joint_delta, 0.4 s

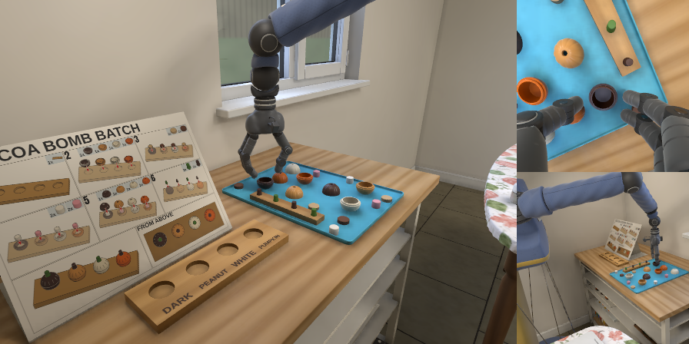R joints 100 16 -124 79 -60 14 84, 887 -83 69, 0 0 -100, 34 94 0, 56, tips 0 -40 177, 15 38 178, -15 38 178. Torso joints 767. Base. Camera 173 450 415, 76 -54 -37, -58 -81 -1

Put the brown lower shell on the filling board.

R481494497486506489495501t500500500i500500500m500500500 B500500500
